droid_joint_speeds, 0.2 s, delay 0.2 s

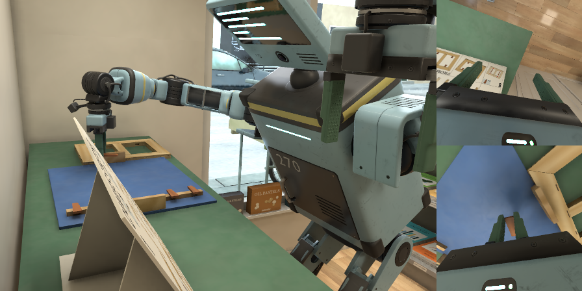R joints 130 62 -90 88 -86 97 54, 539 -424 70, 0 0 -100, -46 -89 0, 20. L joints 22 133 21 88 133 -99 13, 434 441 295, 0 0 -100, 0 100 0, 110. Torso joints 356. Base. Camera 773 693 388, -49 -84 -25, -87 49 4

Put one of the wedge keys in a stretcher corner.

[0.00, 0.24, 0.06, -0.37, -0.08, 0.08, 0.81, 0.84, 0.00, 0.00, 0.00, 0.00, 0.00, 0.00, 0.00, 0.00, 0.000, 0.000, 0.000, 0.00]
